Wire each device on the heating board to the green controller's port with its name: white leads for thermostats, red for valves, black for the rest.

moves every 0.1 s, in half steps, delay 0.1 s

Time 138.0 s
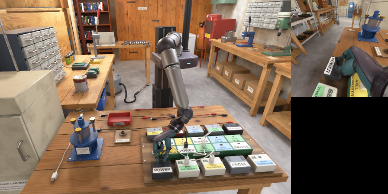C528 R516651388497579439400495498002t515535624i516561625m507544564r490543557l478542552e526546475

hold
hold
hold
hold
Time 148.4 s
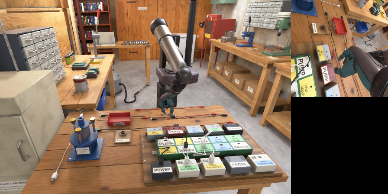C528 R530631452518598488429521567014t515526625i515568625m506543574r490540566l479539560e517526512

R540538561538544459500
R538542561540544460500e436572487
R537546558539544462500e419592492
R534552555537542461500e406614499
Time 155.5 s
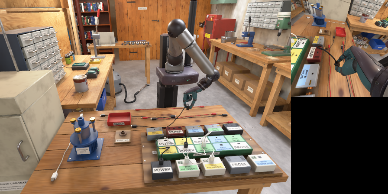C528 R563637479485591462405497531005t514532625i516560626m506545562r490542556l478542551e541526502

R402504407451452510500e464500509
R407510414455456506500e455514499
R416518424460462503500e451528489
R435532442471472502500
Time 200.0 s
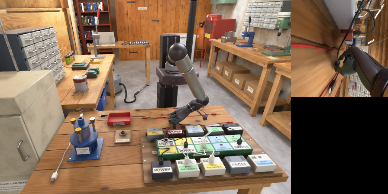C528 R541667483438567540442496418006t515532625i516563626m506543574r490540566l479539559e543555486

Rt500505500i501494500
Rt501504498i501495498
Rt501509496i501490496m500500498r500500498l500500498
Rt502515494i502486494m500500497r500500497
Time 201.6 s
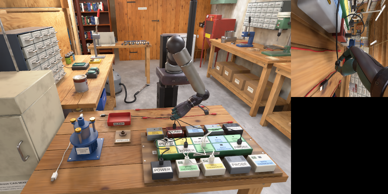C528 R542659481441571538444498417002t515534624i516558625m507544565r491540558l479540553e538544491

R559408405484478444500m500501499r500501499l500501499e433414587
R569432392484476444500e440450564
R575458383484476442500
R577476378484476442500r500502499
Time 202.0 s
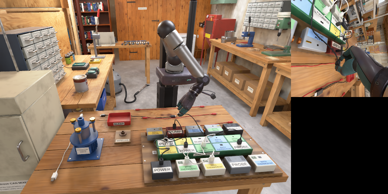C528 R553642465464590523457506410002t515534624i516558625m507545563r490541556l478542551e527527506

R578490374483476441500
R576496373483476441500e447554483
R576500373483476441500e447572472
R576500373483478439500
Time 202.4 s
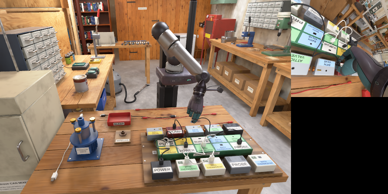C528 R567639443493599511473509404002t515534624i516558625m507545563r490543556l478542551e519531507

R578502374483478439500
R576504373483478439500
R578504374483476441500
R578506374483478441500
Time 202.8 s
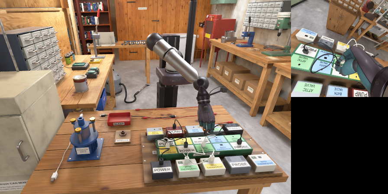C528 R582639421526596504490507401002t515534624i516558625m507545563r490543556l478542551e511546501

R573508383483480446500
R564516394485482451500
R547532420489486463500
R532548448493492474500
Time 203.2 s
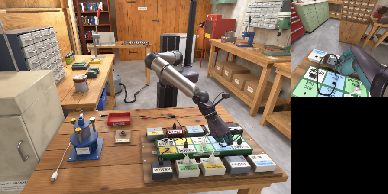C528 R596638400555584501504498400002t515534624i516558625m507545563r490543556l478542551e509572493

R517552474
R510546491
R504528500499500497500
hold
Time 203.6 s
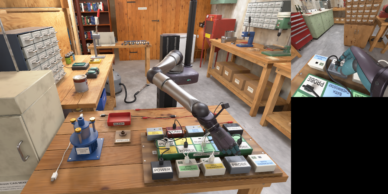C528 R600645393564577501507495400002t515534624i516558625m507545563r490543556l478542551e512590491

hold
hold
hold
hold
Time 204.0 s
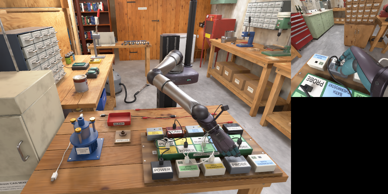C528 R600647393564577500507494400002t515534624i516558625m507545563r490543556l478542551e513592491

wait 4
R500498504
hold
hold
hold
R504502501500508504500
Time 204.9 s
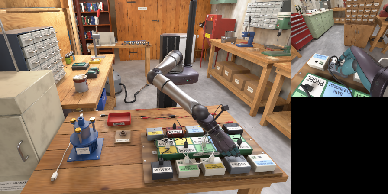C528 R600647393564577500507495400002t515534624i516558625m507545563r490543556l478542551e513592491

R504504501499514508500
R505506504499512508500
R500510504
R500514504
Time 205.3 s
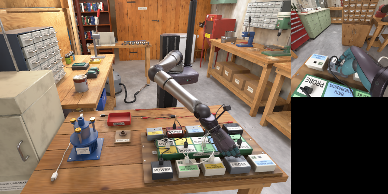C528 R601648393562579497502494400002t515534624i516558625m507545563r490543556l478542551e514585489

R499516502
R499512502
hold
hold
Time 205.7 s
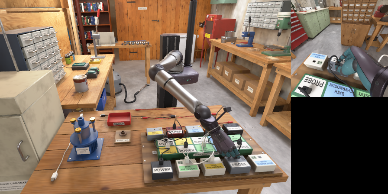C528 R601650393561579496501494400002t516534624i516558625m507545563r490543556l478542551e515585489

hold
hold
hold
hold
Rt501523491i504478490m500500501r500500501l500499501
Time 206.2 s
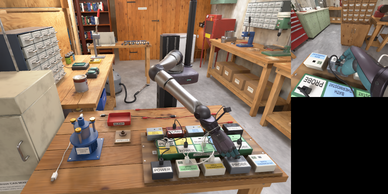C528 R601650393561579496501494400002t516534624i516558625m507545563r490543556l478542551e515585489

R500504504499500502500t503534484i507467482
R500508504t504536483i507466481
R500510504
R500514504t504535482m500500499r499500499l500501500
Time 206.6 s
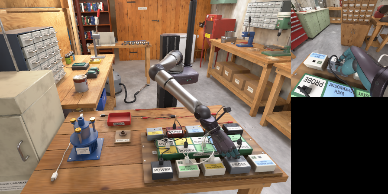C528 R601651393561579496501494400001t516535624i516557625m507545563r490543557l478541551e515585489

R498518506
hold
hold
R500514504
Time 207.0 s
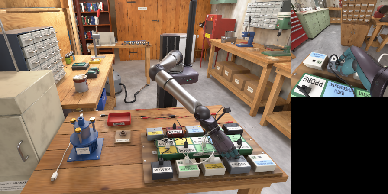C528 R600651393561579495501493400000t516536624i516558625m507545563r489543556l478542551e515585489

hold
hold
hold
Rt502533483i507465480
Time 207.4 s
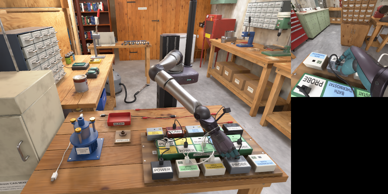C528 R600651393561579495501493400000t517536624i516558625m507545563r489543556l478542551e515585489

hold
hold
R500516506499500502500
R497520507495502502500
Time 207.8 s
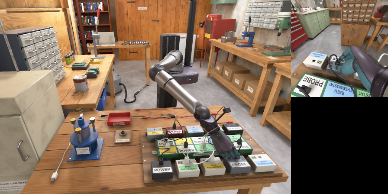C528 R600651393561579495501493400000t516536624i517558625m507545563r489543556l478542551e515585489

R498522510495508502500e511474494
R498524510499514502500e513472494
R500520511502518501500e503496499
R500520511502520501500e493520501
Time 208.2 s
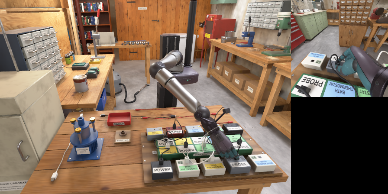C528 R600653393561579490496491401000t516537623i517559625m507545563r489543556l478542551e516581489

R502524512501512503500e500514500
R503524510501498503500t504533483
R504528506501486503500e563430478
R501526503501478503500e603394474
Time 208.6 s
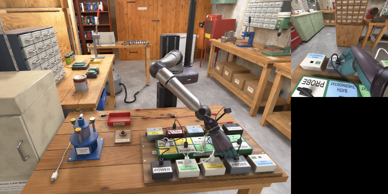C528 R600653394561579487491490401000t516539623i517560626m507545563r489543556l478542551e516580489

R498520499501472503500e633394475
R499518497503464503500e631432479
R501510498e589466488
R502502501503496503500e533482498
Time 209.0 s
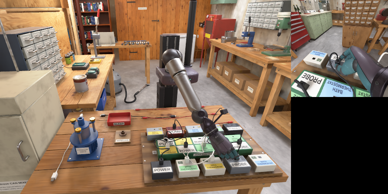C528 R600653394562578497508490401000t519538623i517560626m507545563r489543556l478542551e534563485

R502496505504514501500e491488505
R502492505502518501500
R502492505502514501500
hold
